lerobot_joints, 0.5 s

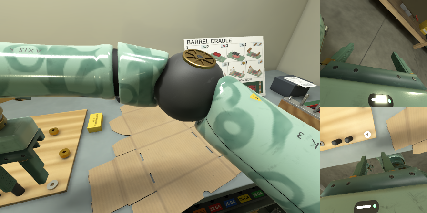R joints 123 -21 -84 66 -116 119 47, 424 182 974, 0 -1 -100, 1 -100 1, 42. L joints -2 26 -47 37 78 -78 46, -113 357 383, -86 -8 -51, -27 91 31, 110. Torso joints 183. Base. Head -14 34. Camera 225 -21 1233, 80 -20 -56, -25 -97 0
{"right_j1.pos": 122.8, "right_j2.pos": -21.2, "right_j3.pos": -83.9, "right_j4.pos": 65.6, "right_j5.pos": -116.5, "right_j6.pos": 119.2, "right_j7.pos": 47.5, "right_grip.pos": 39, "left_j1.pos": -1.5, "left_j2.pos": 26.2, "left_j3.pos": -46.8, "left_j4.pos": 36.6, "left_j5.pos": 78.1, "left_j6.pos": -77.6, "left_j7.pos": 45.8, "left_grip.pos": 100, "t1.pos": 183.5, "forward.pos": 0.0, "left.pos": 0.0, "turn_left.pos": 0.0, "pan.pos": -14.2, "tilt.pos": 34.3}

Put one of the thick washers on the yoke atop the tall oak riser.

{"right_j1.pos": 125.1, "right_j2.pos": -23.5, "right_j3.pos": -89.0, "right_j4.pos": 56.7, "right_j5.pos": -110.7, "right_j6.pos": 115.7, "right_j7.pos": 42.0, "right_grip.pos": 31, "left_j1.pos": -1.6, "left_j2.pos": 26.4, "left_j3.pos": -46.8, "left_j4.pos": 36.9, "left_j5.pos": 78.1, "left_j6.pos": -77.6, "left_j7.pos": 45.9, "left_grip.pos": 100, "t1.pos": 183.3, "forward.pos": 0.0, "left.pos": 0.1, "turn_left.pos": 0.0, "pan.pos": -14.2, "tilt.pos": 34.3}
